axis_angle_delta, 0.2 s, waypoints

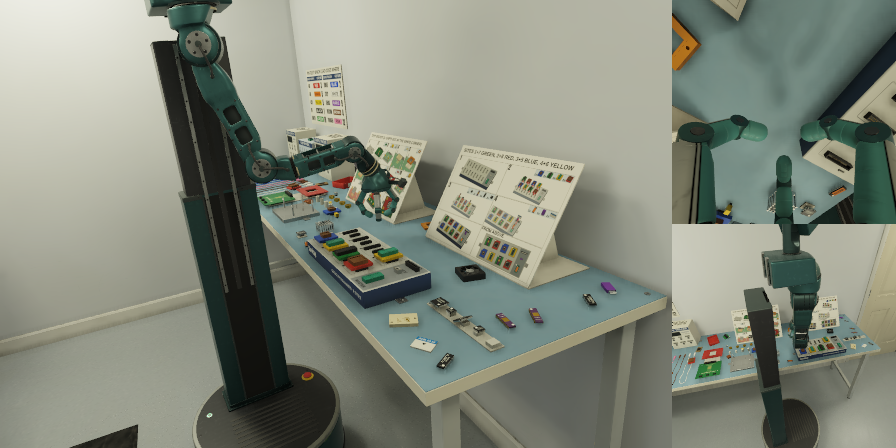R 185 423 69, 0 0 -100, 0 -100 0, 41, tips 0 -29 136, 25 14 136, -25 14 137. Base. Camera 1327 -225 509, -87 38 -32, 43 90 -11

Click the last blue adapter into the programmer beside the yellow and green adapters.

position: -0.4 0.0 0.1; rotation: -0.04 -1.00 0.06 0.3; gripper: 4.1; thumb: 0.0 0.0 0.0; index: 0.0 0.0 0.0; middle: 0.1 0.0 -0.1
base: -3.2 0.0 -0.2
